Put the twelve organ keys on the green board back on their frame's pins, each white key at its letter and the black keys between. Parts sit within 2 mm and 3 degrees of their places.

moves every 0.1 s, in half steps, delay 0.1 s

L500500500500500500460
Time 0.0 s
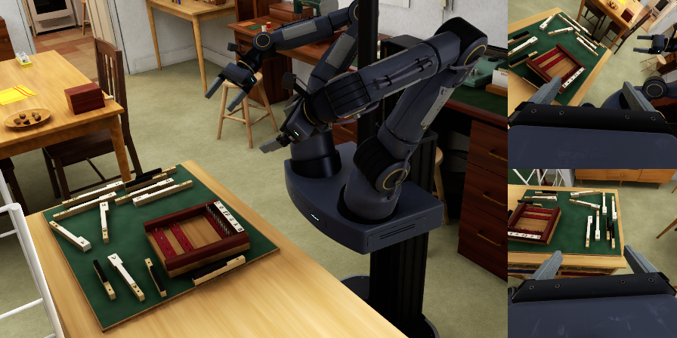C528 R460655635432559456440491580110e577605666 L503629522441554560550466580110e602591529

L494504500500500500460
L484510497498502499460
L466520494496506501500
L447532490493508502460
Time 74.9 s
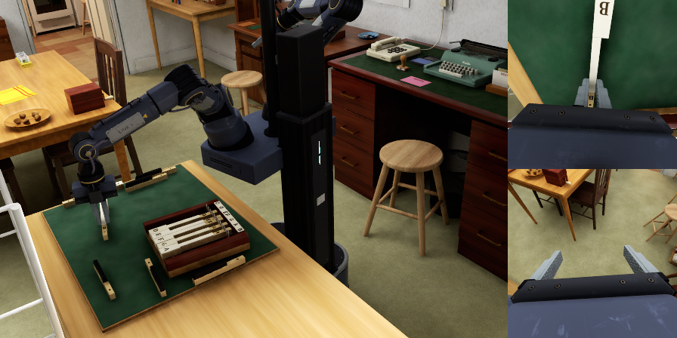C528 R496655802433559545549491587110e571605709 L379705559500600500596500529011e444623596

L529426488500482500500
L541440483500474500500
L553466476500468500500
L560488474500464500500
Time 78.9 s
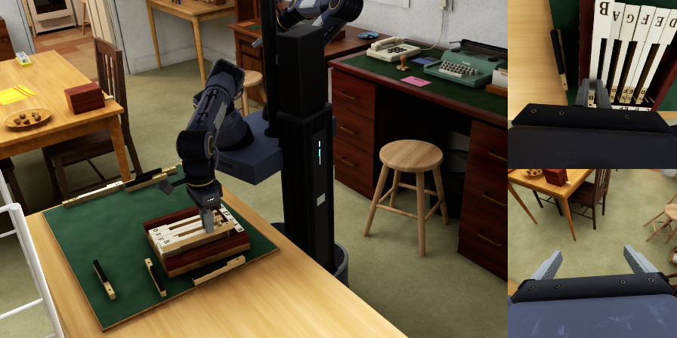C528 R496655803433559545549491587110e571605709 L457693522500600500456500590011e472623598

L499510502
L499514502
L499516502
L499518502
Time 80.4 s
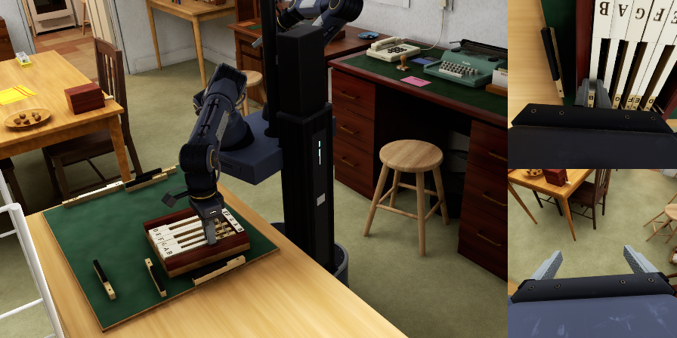C528 R496655803433559544549491587110e571605709 L457701522500600500456500590011e473626597

hold
hold
hold
L499492502
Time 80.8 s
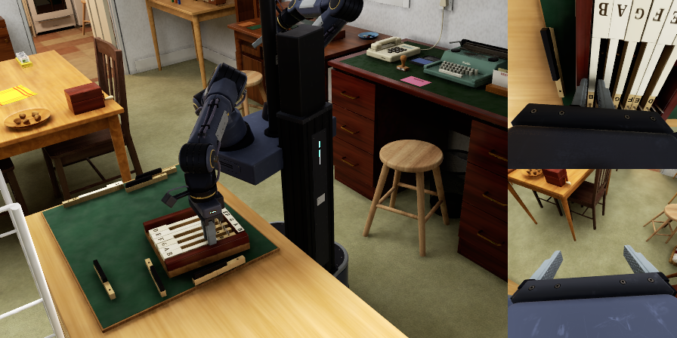C528 R496655803432559545549491587110e571605709 L457701522500600500456500590017e473626597

L499480502
L499466502
L499456504
L494456507500506500510
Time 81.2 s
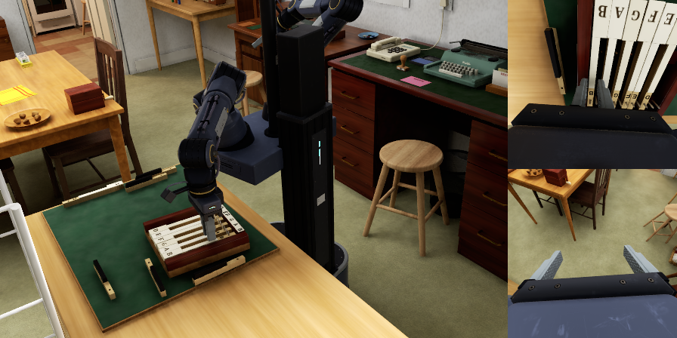C528 R496655802433559545549491587110e571605709 L457697522500600500456500590017e473624597

L484470512500512500500
L475484522500520500500
L466492530500528500500
L458496535500536500500
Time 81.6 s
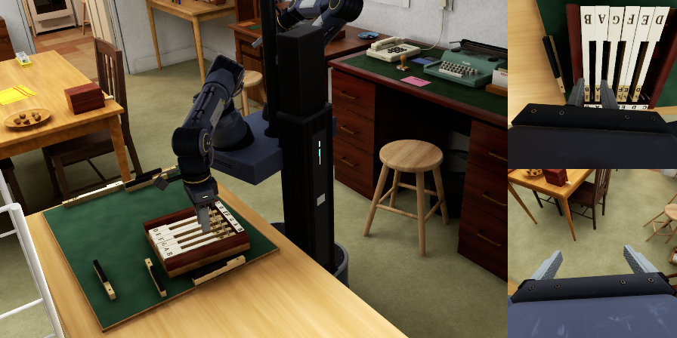C528 R496655802433559545549491587110e571605709 L453692525500600500466500594027e472621599

L454498536500538500500
L454498536500538500500
L454498536500540500500
L454498536500538500500
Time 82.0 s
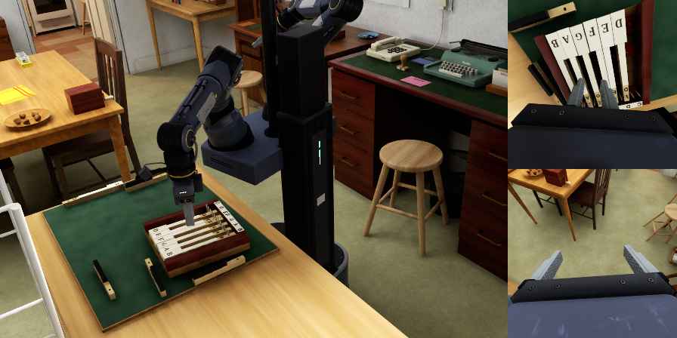C528 R496655803433559545549491587110e571605709 L444691532500600500494500600027e471615603

L453498538500538500500
L453498538500540500500
L453498538500540500500
L453498538500540500500
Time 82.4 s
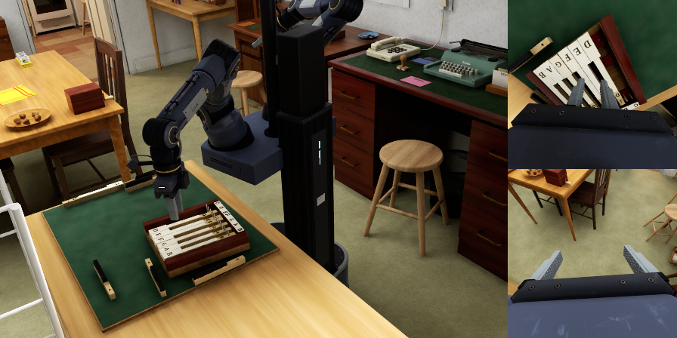C528 R496655803433559545549491587110e571605709 L434691540501600500523500597027e469611606

L453498538500538500500
L453498538500538500500
L453500538500538500500
L453498538500538500500
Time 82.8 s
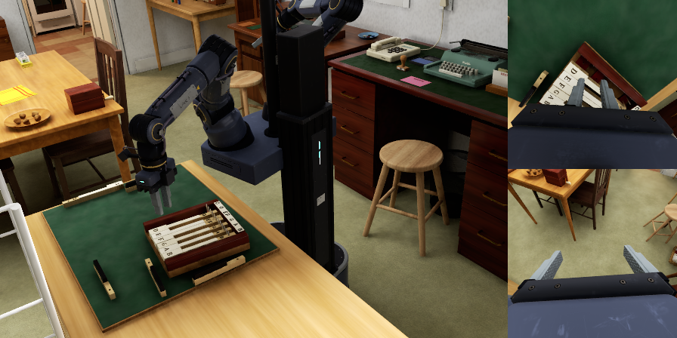C528 R496655803433559545549491587110e571605709 L425692547501600499549500587027e468609608

L453498538502540501500
L454498536502540501500
L454500536500538500500
L454498536500538500500
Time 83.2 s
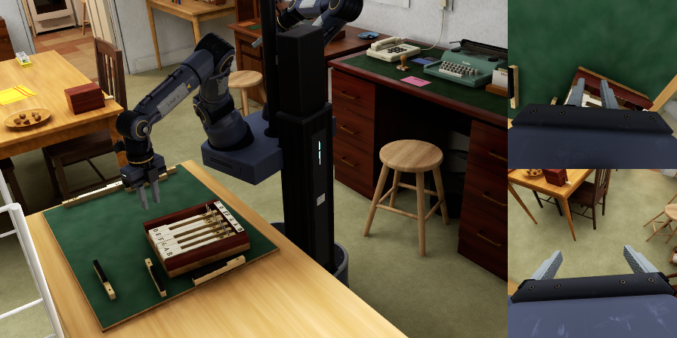C528 R496655803433559545549491587110e571605709 L415691555501600500572500570027e465608609

L453498538500540500500
L453498538500538500500
L453500538500538500500
L456498537500538500500
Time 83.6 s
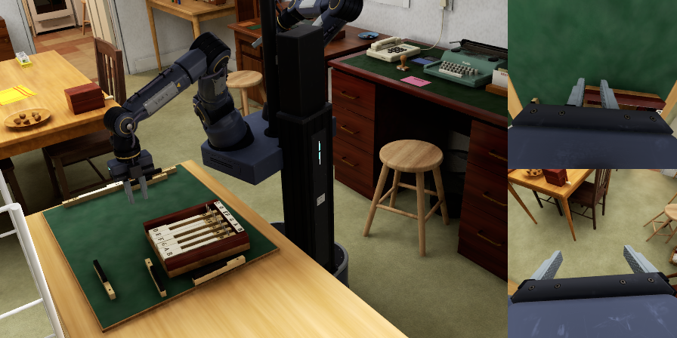C528 R496655803433559544549491587110e571605709 L405691562501600500588500547027e463607609

L456498537500540500500
L454498536499538502500
L453500538500538500500
L456498537500538500500
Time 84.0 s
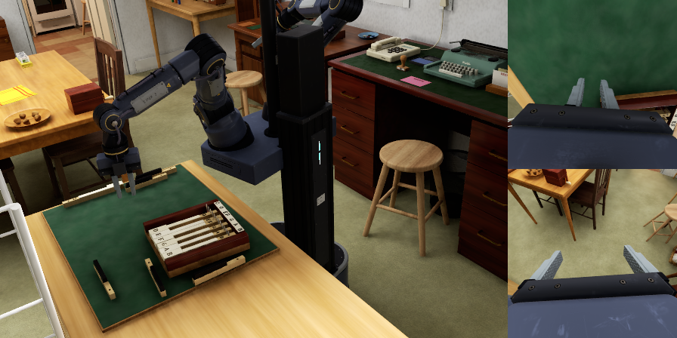C528 R496655803433559544549491587110e571605709 L395692570500600499598500520027e459608608

L454498536500538500500
L454498536500540500500
L456500537500538500500
L453500538502540501500
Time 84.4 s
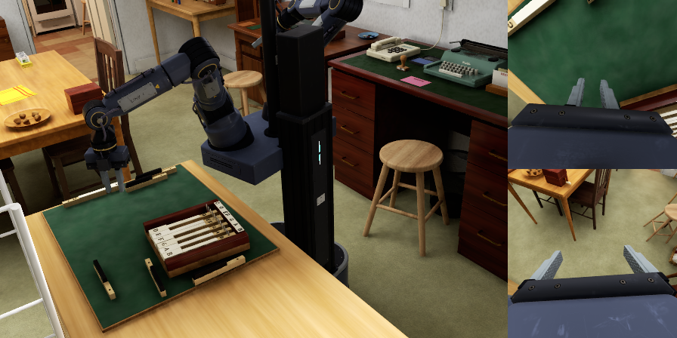C528 R496655803433559544549491587110e571605709 L386691577500600499600500491027e455609606

L453498538500538500500
L453498538500540500500
L453498538500540500500e473518486
L454498536500540500500e473522486
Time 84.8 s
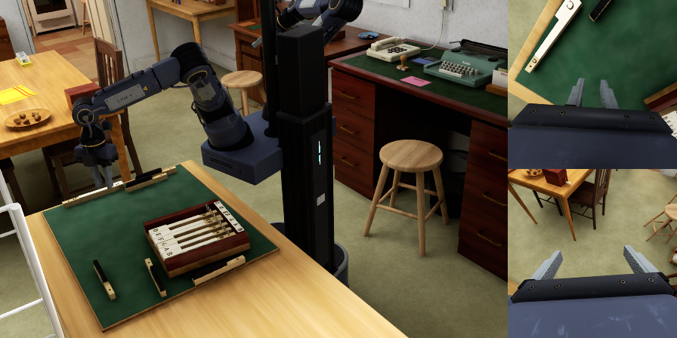C528 R496655803433559544549491587110e571605709 L376692585500600500593499463027e449611604

L454498536500538500500
L456500537500538500500
L455500539500540500500
L455498539500538500500
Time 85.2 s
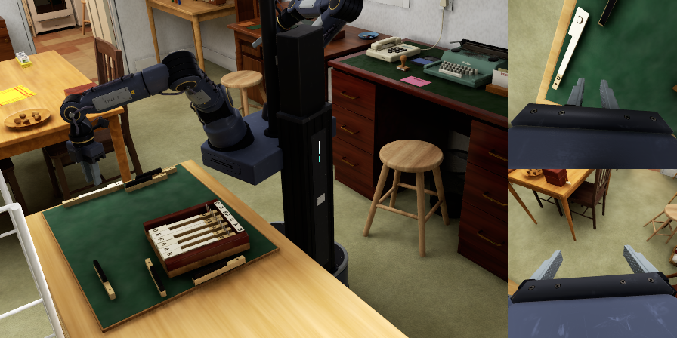C528 R496655803433559544549491587110e571605709 L366692592500600500579499438027e443616602

L454498536499538502500
L456504535499538502500
L461514532500534500500
L472522525500524500500
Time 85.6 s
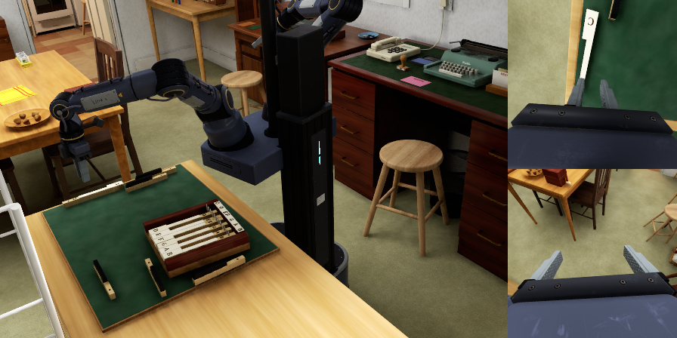C528 R496655803433559544549491587110e571605709 L357692600500600499559500419027e435620601

L480524517500516500500
L491516510500510500500
L496506505
hold
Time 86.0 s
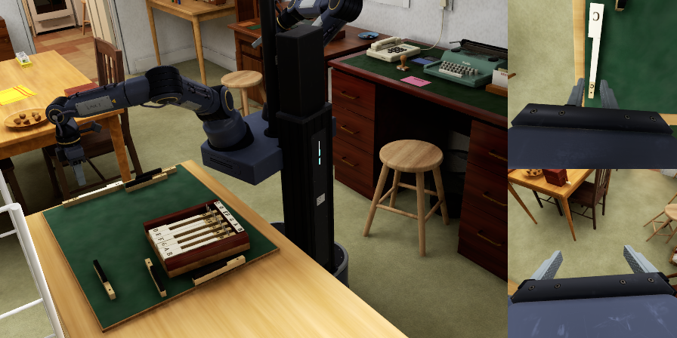C528 R496655803433559544549491587110e571605709 L353697603500600500549500413027e430624600

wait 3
L502500501
L504500499
hold
hold
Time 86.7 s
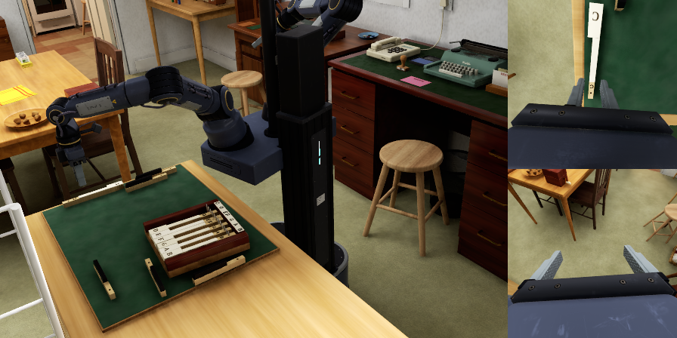C528 R496655803433559544549491587110e571605709 L353697602500600500549500413027e430624600

hold
L500508500
L500520500
L500532500
L499536502
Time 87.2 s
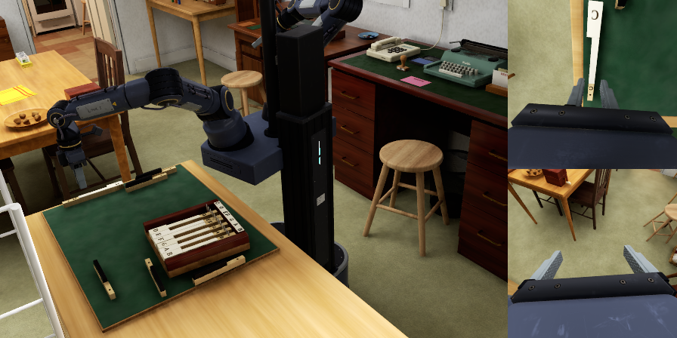C528 R496655803433559544549491587110e571605709 L353700602500600500549500413027e430625599

L499536502
L502530501
L502522501
L501514502
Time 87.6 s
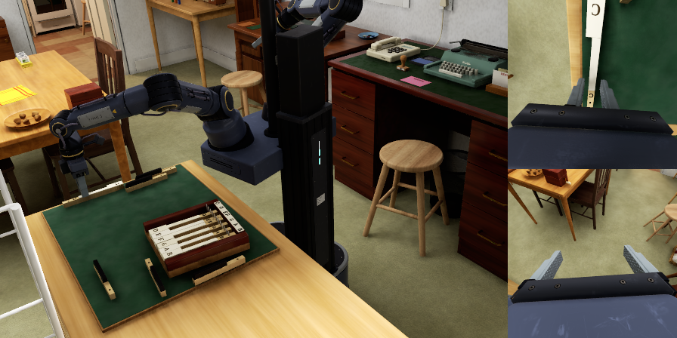C528 R496655803433559544549491587110e571605709 L353707602500600500549500413027e428628597

hold
hold
hold
L500498500499500502473
hold
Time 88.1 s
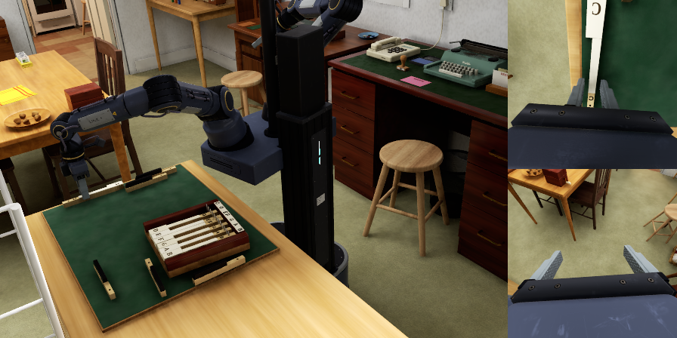C528 R496655803433559544549491587110e571605709 L353709602500600500549500413027e428629597

hold
hold
hold
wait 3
L501480502
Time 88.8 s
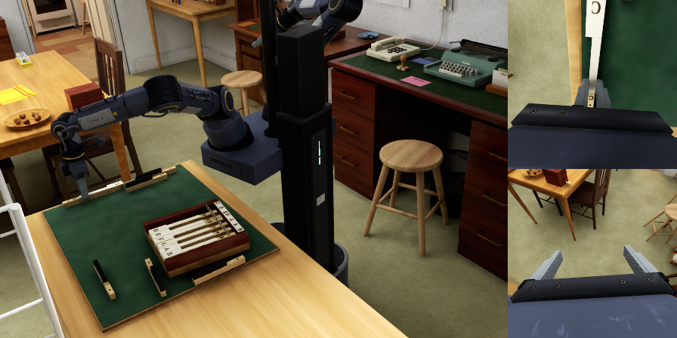C528 R496655803433559544549491587110e571605709 L353709602499600500549500413012e428629597

L502458501
L504436499500496500500
L509424497500490500500
L519428493500482500500e523466513
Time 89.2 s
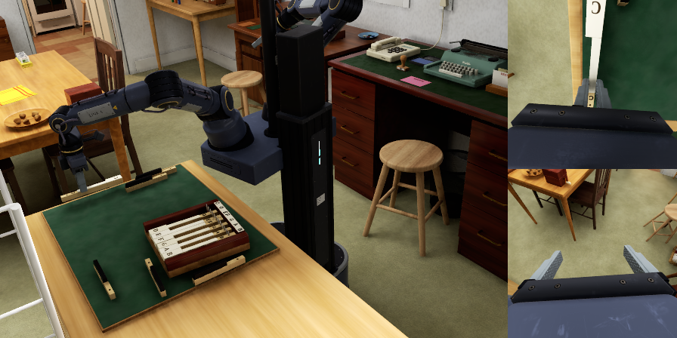C528 R496655803433559545549491587110e571605709 L353701602499600500550500414012e430625599

L526444489500474500500
L534468483500466500500
L539488482500462500500
L541498481500462500500
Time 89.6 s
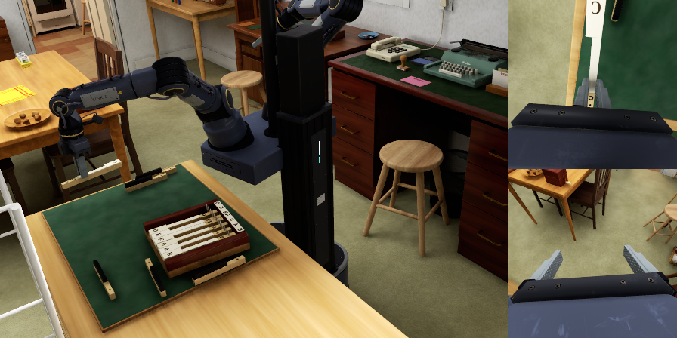C528 R496655803433559545549491587110e571605709 L358689599499600499565500424012e436618602

L541500481501460498500
L539498480501460498500
L539498480500460500500
L539498480500462500500
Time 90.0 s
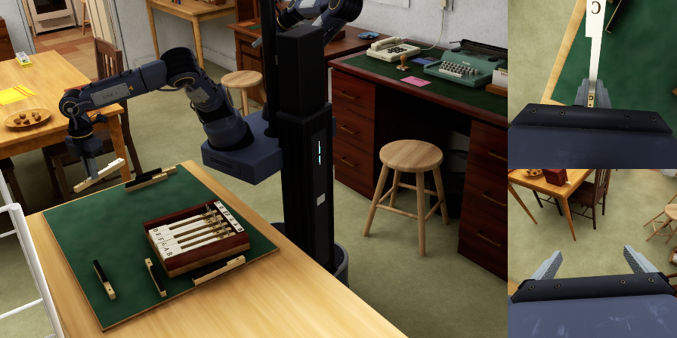C528 R496655803433559545549491587110e571605709 L367689595500600499584500446012e442613604

L542498479500460500500
L541500481500460500500
L539498482500460500500
L541498481500460500500
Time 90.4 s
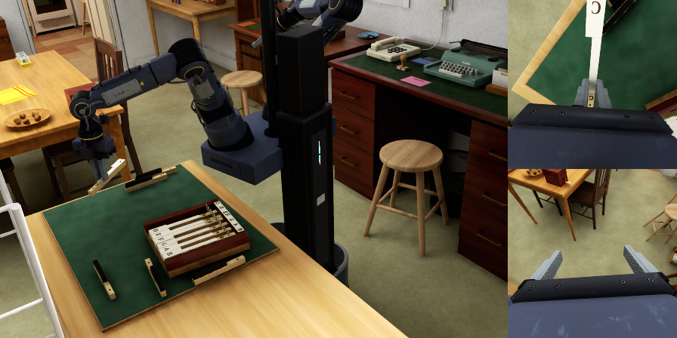C528 R496655803433559545549491587110e571605709 L375689590500600499596500472012e448609607

L539498480500460500500e526486512
L539498480500460500500
L539500480500462500500
L539500480500462500500
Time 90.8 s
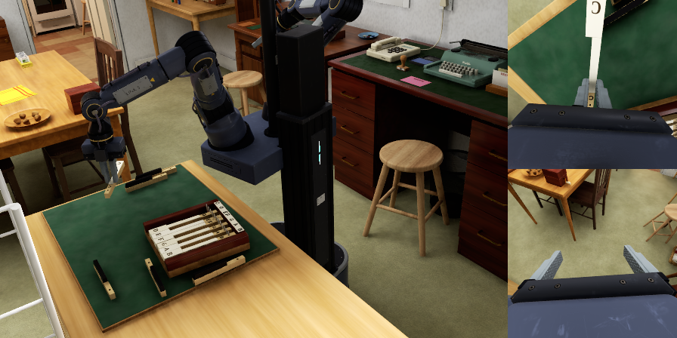C528 R496655803433559545549491587110e571605709 L383689586500600500600500502012e453605610

L541498481500460500500
L541498481500460500500
L539498480500460500500
L539498480501460498500
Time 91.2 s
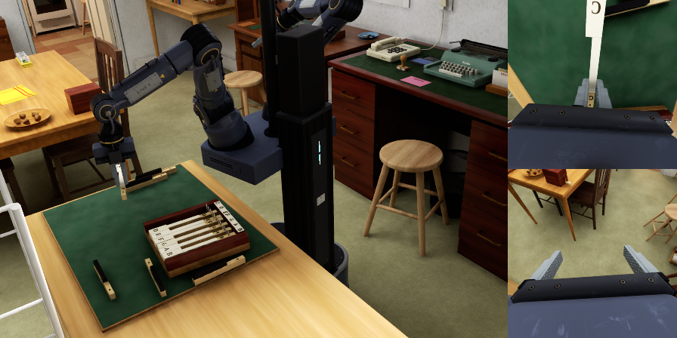C528 R496655803433559545549491587110e571605709 L392689581500600500595500530012e457602614

L539498482500462500500
L539498480498460499500
L539498480500460500500
L539500480500460500500e512494510
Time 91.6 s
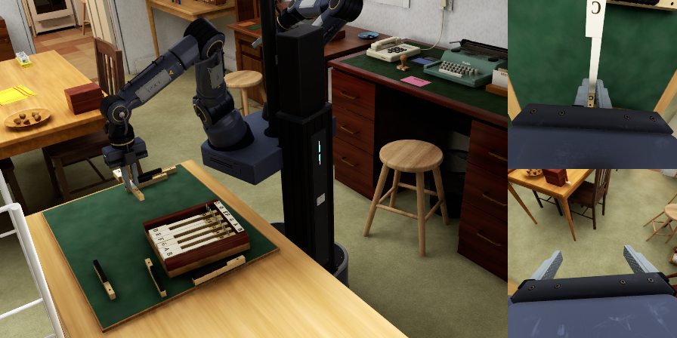C528 R496655803433559545549491587110e571605709 L400689577500600499582500557012e459599618

L539500480500460500500e512494510
L539498482500462500500e507494511
L539498480500460500500e507492512
L541498481500460500500e505494510
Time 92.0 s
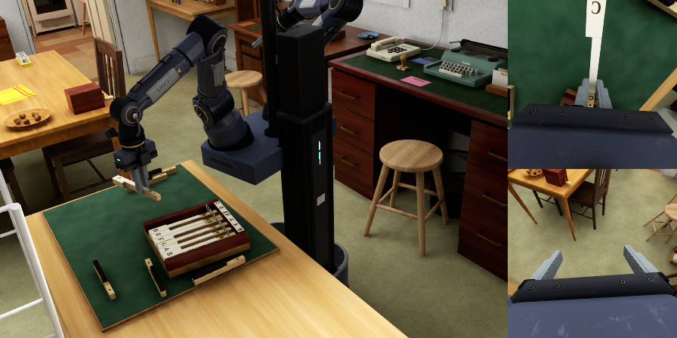C528 R496655803433559544549491587110e571605709 L408689573500600500563500578012e461598620

L539498480500460500500e506494508
L539498480498460499500e504496507
L539500480498460499500
L539500480500460500500
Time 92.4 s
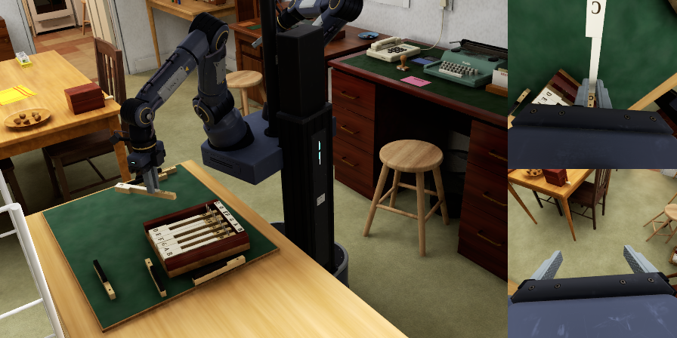C528 R496655803433559545549491587110e571605709 L417689568500600500537500593012e462596622

L539498480500460500500
L539498482500462500500
L539498482500462500500
L539498480500460500500
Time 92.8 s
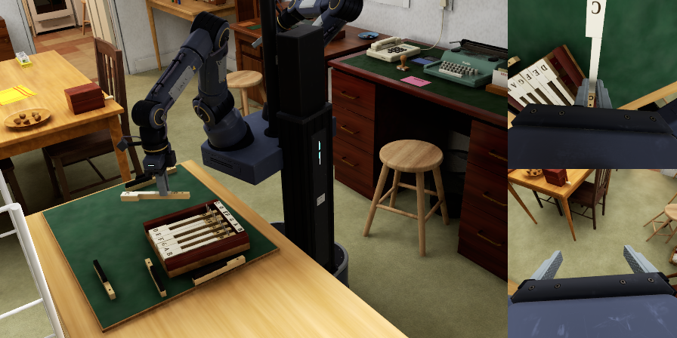C528 R496655803433559544549491587110e571605709 L425689564500600500509500600012e463596623

L539498480500460500500
L537500482500462500500
L539500482500462500500
L536504484500464500500
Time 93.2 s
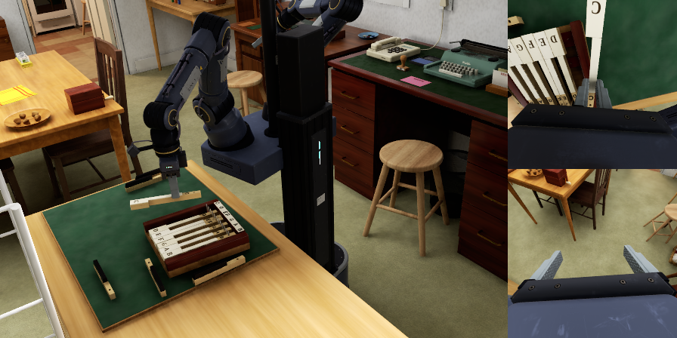C528 R496655803433559544549491587110e571605709 L433689559500600500480500598012e464596623

L529510486498468499500
L520514489499478498500
L512512495501488498500
L505506497500494500500
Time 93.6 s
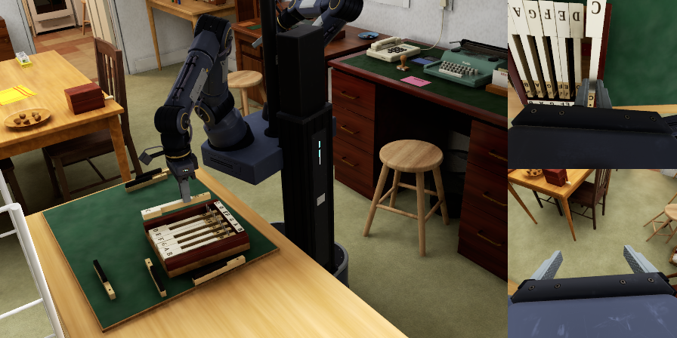C528 R496655803432559544549491587110e571605709 L440691556501600500458500591012e465597621

L502502501
hold
hold
hold
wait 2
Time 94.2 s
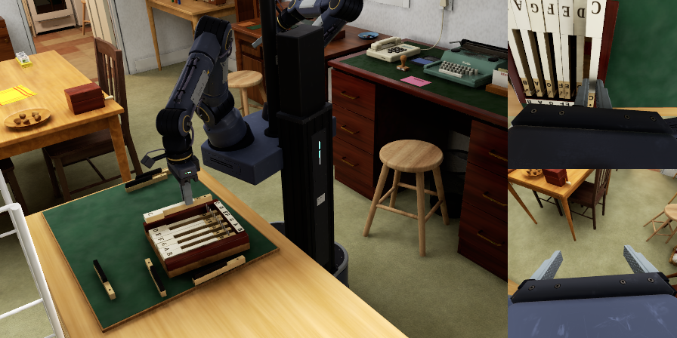C528 R496655803433559544549491587110e571605709 L441693556501600500456500590012e465598620

L497498503
hold
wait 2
L502502501
L504504501500502500500
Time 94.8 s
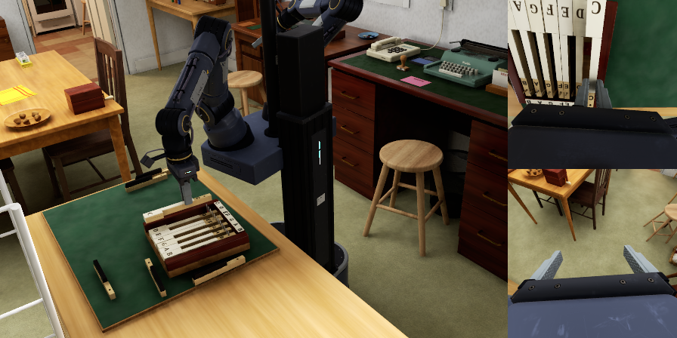C528 R496655803433559544549491587110e571605709 L440692556501600500456500590012e465598620

L503508503
L499512502
L499514502
L499516502
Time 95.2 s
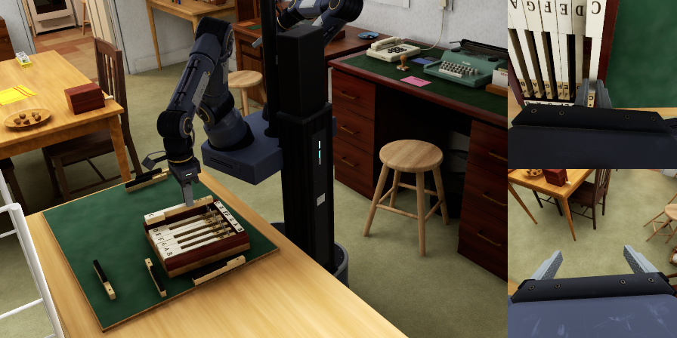C528 R496655803432559544549491587110e571605709 L441694556501600500457500590012e466598620

L499518502
L499520502
L500518500500498500500
L499514502
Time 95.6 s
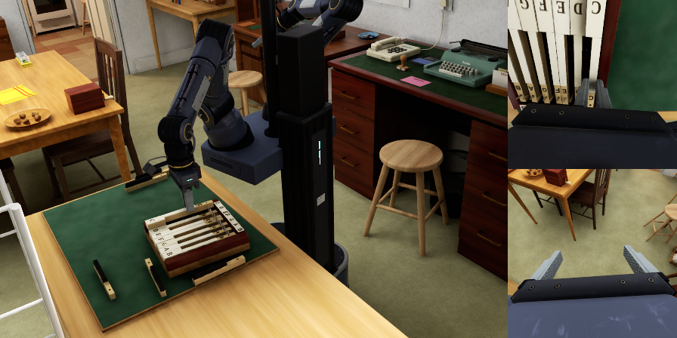C528 R496655803432559544549491587110e571605709 L441698556501600500457500590012e466600618

L499510502
L499508502
hold
hold
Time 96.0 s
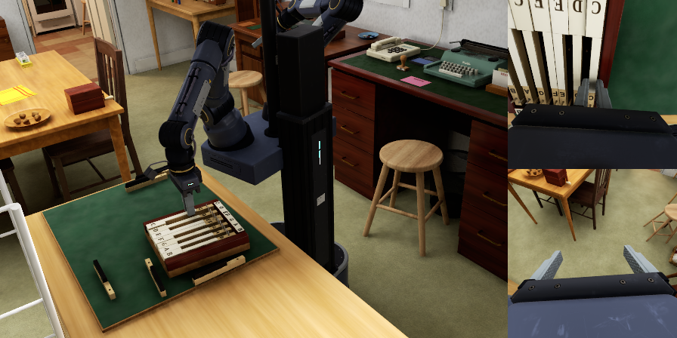C528 R496655803433559544549491587110e571605709 L441701556501600501456500590012e466601616

L499500502500500500510
L499500502500500500505
hold
hold
L499498502
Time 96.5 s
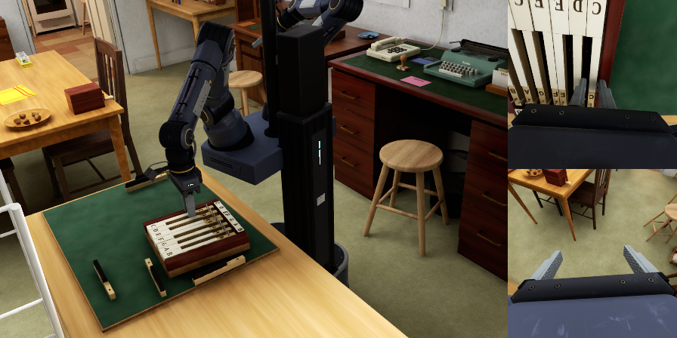C528 R496655803432559544549491587110e571605709 L441701556501600501456500590022e467601616

L499486502
L499472502
L500458500
L502454494499500504507
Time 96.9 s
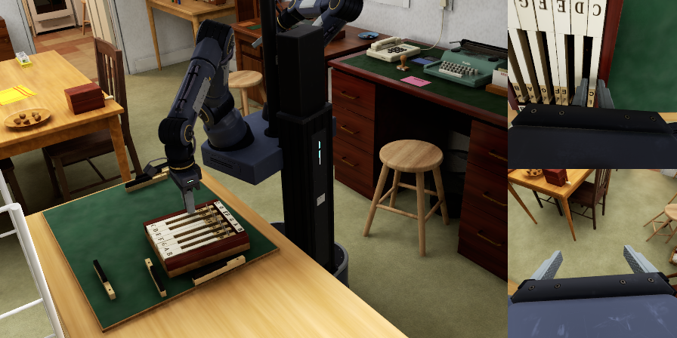C528 R496655803433559545549491587110e571605709 L441698556501600501456500590017e466600618

L508464479495498509500
L516480461491498516500
L522492440487496523500
L527498423485496531500
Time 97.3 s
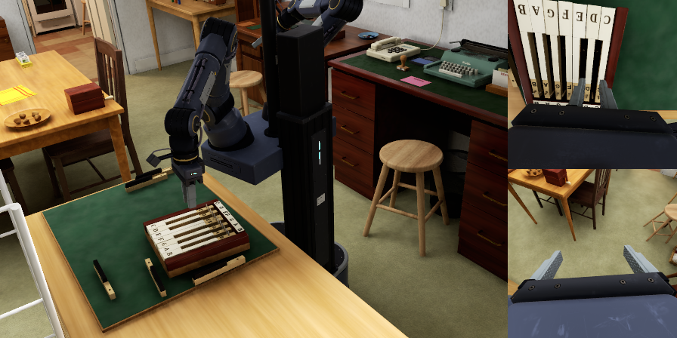C528 R496655803433559544549491587110e571605709 L443692550492600496455500589024e469599619

L532498414483494535500
L535498412481494534500
L532500414480494534500
L533500412479496535500
